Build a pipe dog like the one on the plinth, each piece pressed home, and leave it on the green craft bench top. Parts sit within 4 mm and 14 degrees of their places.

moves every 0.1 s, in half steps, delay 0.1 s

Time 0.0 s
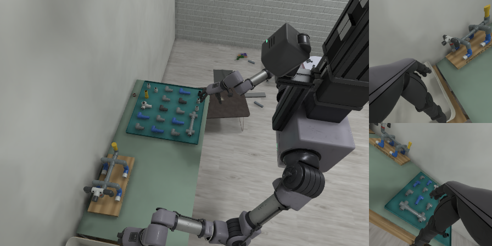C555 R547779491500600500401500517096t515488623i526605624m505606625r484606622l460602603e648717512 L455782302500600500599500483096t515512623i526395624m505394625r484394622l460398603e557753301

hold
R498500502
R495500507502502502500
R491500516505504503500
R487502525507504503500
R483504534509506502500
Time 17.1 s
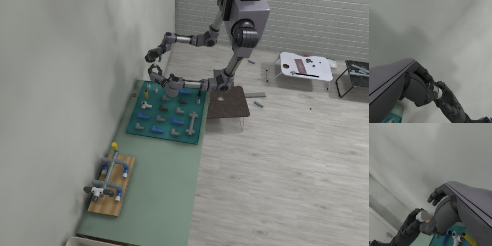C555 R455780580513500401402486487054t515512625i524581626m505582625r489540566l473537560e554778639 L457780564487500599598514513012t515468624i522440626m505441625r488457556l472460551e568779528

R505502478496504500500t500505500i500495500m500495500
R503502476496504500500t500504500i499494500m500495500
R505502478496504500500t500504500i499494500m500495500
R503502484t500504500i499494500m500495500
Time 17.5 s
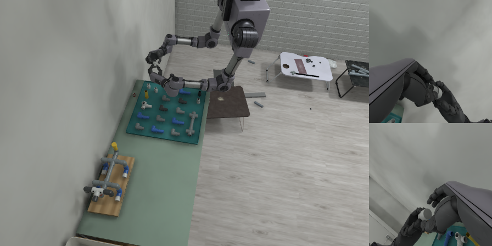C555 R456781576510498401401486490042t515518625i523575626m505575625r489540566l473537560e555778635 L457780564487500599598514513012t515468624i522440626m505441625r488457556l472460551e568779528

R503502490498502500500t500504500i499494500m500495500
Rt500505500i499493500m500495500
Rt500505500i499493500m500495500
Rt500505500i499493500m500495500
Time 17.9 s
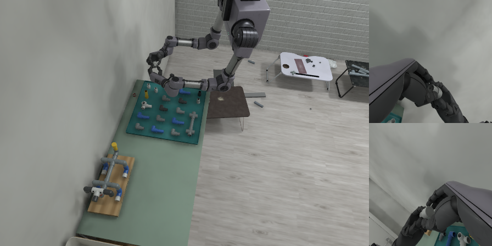C555 R456781573509496400401486492030t515523625i522567626m505569625r489540566l473537560e556778633 L457780564487500599598514513012t515468624i522440626m505441625r488457556l472460551e568779528

Rt500505500i500498499m500495500
Rt500501500m500495500
Rm500495500
Rt500507498i499494499m500498499
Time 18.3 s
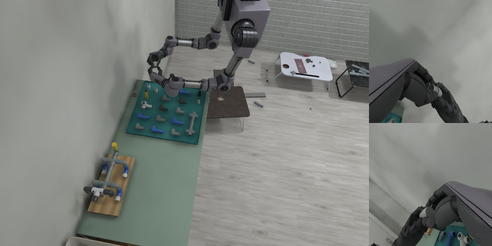C555 R456781574509496400401486492023t515526625i522564626m505564626r489540566l473537560e556778633 L457780564487500599598514512012t515468624i522440626m505441625r488457556l472460551e568779528

Rt501515496i499490498m500496497r500500498l500500498
Rt501517496i499490498m500495497r500500497
Rm500494497l500500497
Ri499490497r500500497
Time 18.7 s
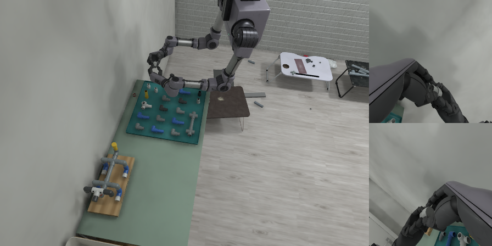C555 R456781573509496400401486492021t515527624i522563626m505564625r489540564l473537558e556778633 L457780564487500599598514512012t515468624i522440626m505441625r488457556l472460551e568779528

Rr500500497l500500498
Rl500500498
Rr500500497l500500498
Lt501485495i499510496m500507497
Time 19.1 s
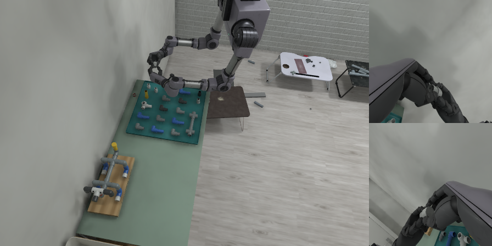C555 R456781574509496400401486492021t515528625i522563626m505563625r489540561l473537555e556778633 L457780564487500599598514513012t515468624i522440626m505441625r488457556l472460551e568779528

Rr500501497l500501498 Lt500495499i500503499m500503499
L500500502t500501500i500499500m500499500
hold
Rt502515496r500501498l500501498 L500500500i500499500m500499500
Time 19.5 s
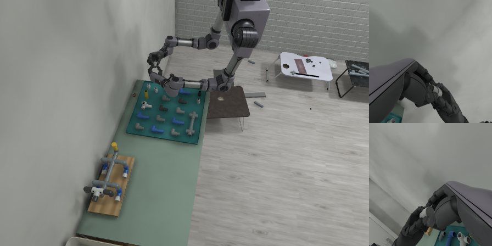C555 R456781574509496400401486492021t515528625i522563626m505563625r488541558l473538553e556778633 L457780564487500599598514513014t515470624i522440626m505441625r488457556l472460551e568779528

L500500498t500500499i500499500m500499500
L500500494t500502500i500497500m500497500
Rr500502499l500501499 L501502482t500506500i501492500m500492500r500501503l500501502
L500510468496498498500t500510500i501490499m500489499r500502506l500502505
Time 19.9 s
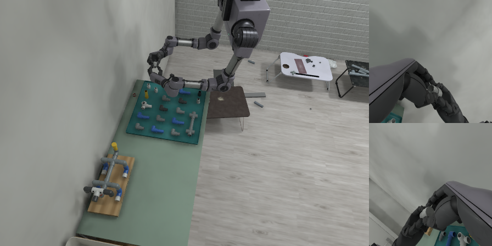C555 R456781574509496400401486492021t515527625i522563626m505563625r488542556l472539552e556778633 L457780564487500599598514513018t515471624i522438626m505439626r488457556l472460551e568779527

L496530456488496493500t500511500i501489500m500488500r500503507l501502506
L493550450481496487500t500511500i501490500m500489500r500501505l500501505
Rt503516496m500494498 L487574445469494480500t500511500i501489500m500489500r500500504l500500504
Rt503517495i499489497m500493498 L481594441459490476500t500511500i501489500m500489500r500500503l500500502
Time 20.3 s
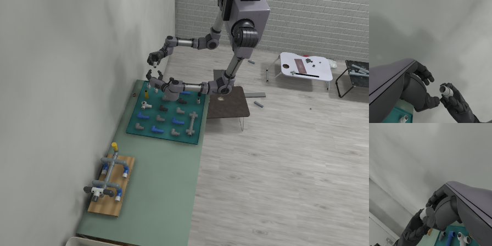C555 R456781574509496400401486492021t515527625i522563626m505563625r488543555l472540551e556778633 L457787555486509599599510514042t515482624i523425626m505425625r489460563l473462557e568778521

L481602437453486474500t500507500
L485600433451486473500t500503500l500500501
Rm500493497 L490596423449486473500
L494588416447484473500
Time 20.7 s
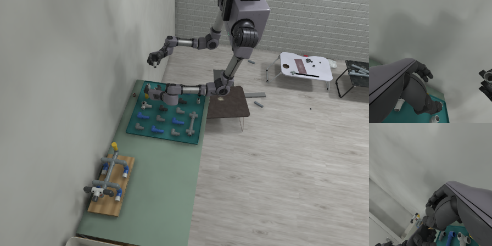C555 R456781574509496400401486492020t515528624i522563626m505563625r488543555l472540551e556778633 L453812539483546587597495522062t515492624i524415626m505415625r489460566l473462559e564777519

Rt502518495i499488496 L499580406443484473500
L501568404443484475500
Rt502519494 L503554400443484475500
Rm500492497 L507542398443484477500
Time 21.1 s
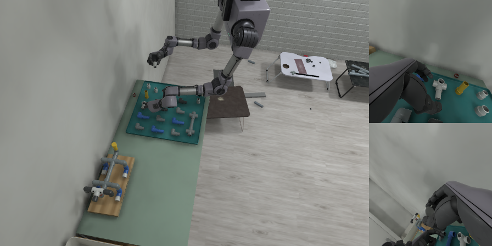C555 R456781574509496400401486492020t515528625i522563626m505563625r488543555l472540551e556778633 L453829517487579559592488537062t515492624i524415626m505415625r489460566l473462560e559776519

L507526400443484481500
L507516402441486481500
Rt503520494i499488496 L504502414447488485500
L504494432454492490500
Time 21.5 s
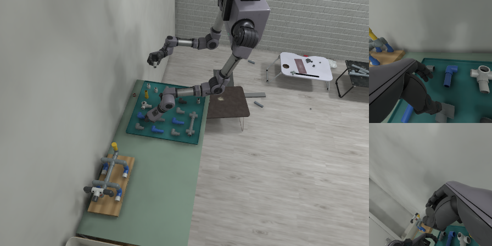C555 R456781573509496400401486492020t515528624i522563626m505563625r488543555l472540551e556778633 L455835497494596526587492549062t515492624i524415626m505415625r489460566l473462560e556775519

Rt503521494i499487496 L502492452466494492500
L501494472480496495500
L501498488490498497500
hold
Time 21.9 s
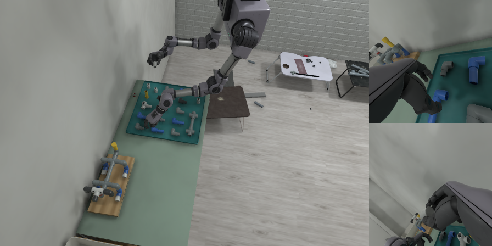C555 R456781574509496400401486492020t515528624i522563626m505563625r488543555l472540551e556778633 L455834484500600501584500554062t515492624i524415626m505415625r489460566l473462560e553774519

L500500500
hold
L500500500t500497500i500501500m500502500
L500508500t500494500i500504500m500505500
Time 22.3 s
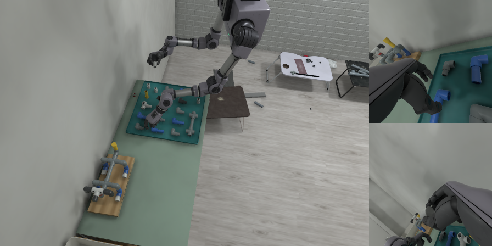C555 R456781573509496400401486492020t515528624i522563626m505563625r488543555l472540551e556778633 L455834484500600500584500555062t515492624i524415626m505415625r489460566l473462560e553774519

L500518500500502500500t500494500
L500530498t500495500i500504500m500505500
L498540496500502500500t500496500i500504500m500505500
L498544498t500496500i500505500m500505500
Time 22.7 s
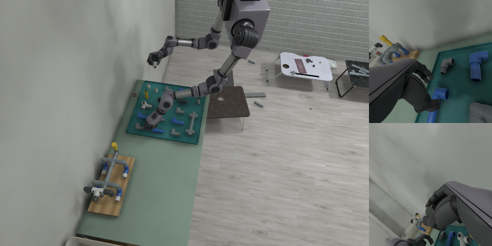C555 R456781574509496400401486492020t515528624i522563626m505563625r488543555l472540551e556778633 L455840484500600500584500554050t515485624i524420626m505421625r489460566l473462560e552773519

L500544500t500496500i500505500m500505500
L502534502t500496500i500505500m500505500
L502522502t500496500i499506500m500505500
L500510500t500496500i499506500m500505500
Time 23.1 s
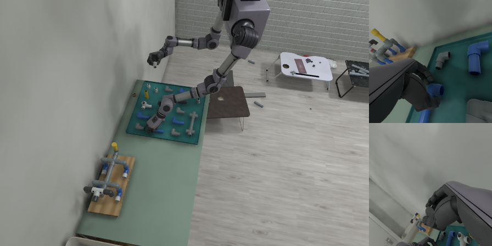C555 R456781574509496400401486492020t515528624i522563626m505563625r488543555l472540551e556778633 L455847484500600500585500553039t515481624i523426626m505427625r489460566l473462560e549772519

Lt500496500i499506500m500505500
Lt500496500i499506500m500505500
Lt500496500i499506500m500505500
R498498498502498502500 Lt500501500i499507500m500500499
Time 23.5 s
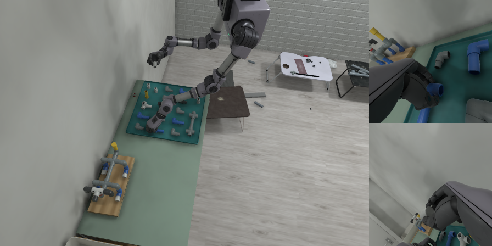C555 R456781573509496400401486492020t515528624i522563626m505563625r488543555l472540551e556778633 L455847484500600500585500553031t515478625i522433626m505432626r489460566l473462560e549772519

R496498496504498504500 Lt500495499i500503499m500502499
R494496496510496509500 Lt501487497i500505498m500505498r500500498l500500498
R492496494515492513500 L500498500t502479495i499507497m500508497r500500497
R486494491519490519500 L500492500t501484497i500506498m500506498l500500497
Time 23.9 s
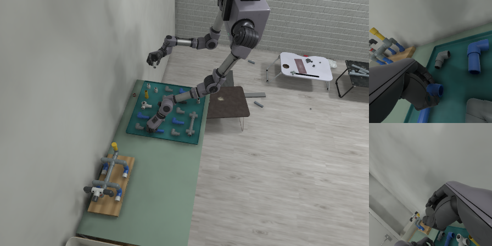C555 R456781573512501401402482488020t515528624i522563626m505563625r488543555l472540551e555778632 L456848484500600500585500553029t515477624i522434626m505432625r489460565l473462559e549772519

R482492491521488521500 L498482500i499508498m500507498r500500497
R484492493523488523500 L498462498r500500497l500500498
R484492493523486523500 L496442502m500508498l500500498
R484492495523486521500 L493434514506498498500t502484496r500500497l500500498
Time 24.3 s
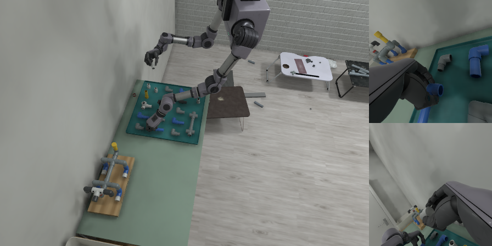C555 R453780571519520404408469476020t515528624i522563626m505563625r488543555l472540551e547776632 L455841483500600500584500554028t515476624i522434625m505433625r489460561l473462556e551773519

R482492497523488521500 L488436531516494495500l500500498
R482492499523488523500 L481444559528488491500t502482496i499509498m500509497r500499497l500499498
R482490501523486523500 L474458583537484488500t502480494i499510497m500510496l500499498
R482490505525486523500 L467464604543484482500r500499498l500499498
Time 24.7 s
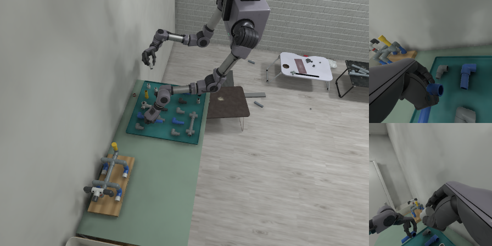C555 R449779570523539411417460461020t515528624i522563626m505563625r488543555l472540551e539773631 L453829493504599515581488558028t515476624i522434626m505433625r488459558l473462554e550773521

R480490507525486523500 L466464616547486480500r500499499l500499498
R480490507523486521500 L470458619547488478500t502480495r500499499
R482490509523484521500t502520494m500491496 L476452619545490476500
R481488511523484521500 L478444617541494476500
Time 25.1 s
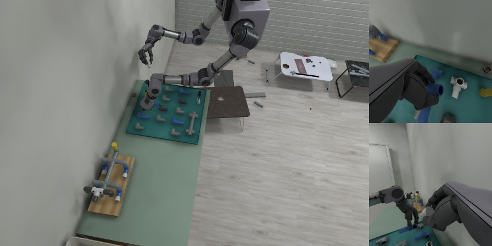C555 R445777573524560423431455443020t515528624i522563626m505563625r488543555l472540551e529767630 L446819522515585551569454555027t515476624i522434625m505433625r488458556l472460551e536765529

R481486513523486521500 L484438615537498476500
R484492509521488517500 L490430614535502474500
R488500503517488513500 L496426608533506474500
R494508496512492509500 L499432592527506477500
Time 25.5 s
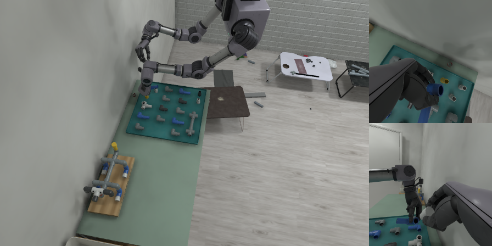C555 R441776575522573436443456430020t515528624i522563626m505563625r488543555l472540551e522762629 L444803547529565570559430540027t515476624i522434625m505433625r488458556l472460551e526756536

R501512490506496506500 L502438576521506479500
R505514490 L503456552515506485500
R502510492 L502472532511504491500
L503486514
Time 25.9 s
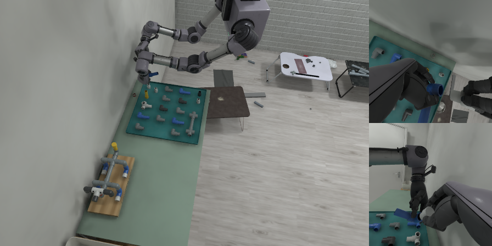C555 R441779573522575438446456428020t515528624i522563626m505563625r488543555l472540551e522762627 L445793559538553576552420529027t515476624i522434625m505433625r488458556l472460551e521751539

R500502498
hold
hold
R500500496502498498500
R498504492502496496500
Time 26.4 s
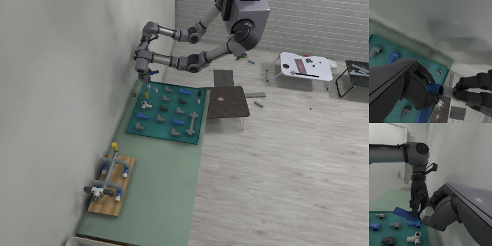C555 R441779573522575438446456428020t515528624i522563626m505563625r488543555l472540551e522762627 L445792560539551576551419528027t515476624i522434625m505433625r488458556l472460551e521750540

R499508488500496494500
R501512486500496494500
R503514486
R505514486500498498500
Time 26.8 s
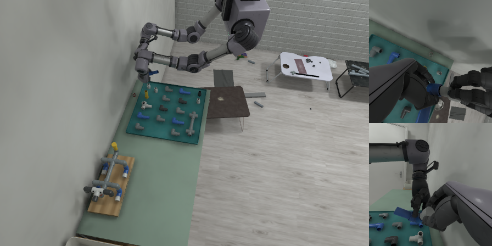C555 R441781571526575439446459426020t515528624i522563626m505563625r488543555l472540551e520760625 L445792560539551576551419528027t515476624i522434625m505433625r488458556l472460551e521750540

R505512490
R502508494
hold
hold
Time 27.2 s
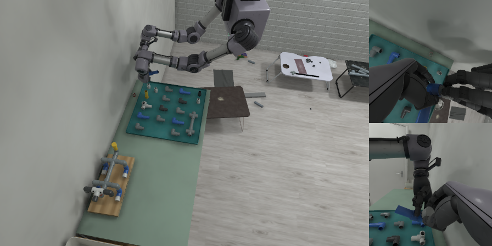C555 R442783569527575440447460426020t515528624i522563626m505563625r488543555l472540551e520760624 L445792560539551576551419528027t515476624i522434625m505433625r488458556l472460551e521750540

hold
R500502498t504533486i498481492m500486493r500499501 L498498502t504467488i499516495m500516493r500499500
R502504496t506548474i498472487m500478488l500500501 L498496504t506452476i498525490m500524488
R502506494t507550471i498471486m500476487 L498492506t507450473i498527489m500526487
R504512492t508550470i497470486m500475486l500501500 L495490510t508450472i498528488m500528485
